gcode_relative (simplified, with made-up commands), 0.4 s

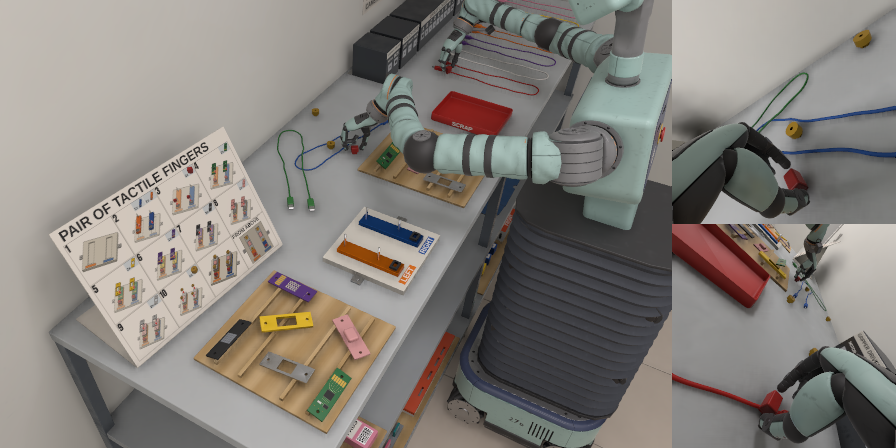R 587 -452 874, 1 3 -100, 36 93 3, 17, tips 13 18 104, 13 60 105, 5 36 63. L 641 96 873, 2 2 -100, -82 -58 -3, 17, tips 13 -19 105, 13 -60 105, 5 -37 63. Base. Camera 20 1319 1847, 35 -64 -68, -87 -49 1

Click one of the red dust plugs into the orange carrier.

T1 G91 G1 X-0.6 Y0.3 Z-2.8 A0.0 B0.0 C0.0 S17.6
T2 G91 G1 X-0.1 Y0.6 Z-2.3
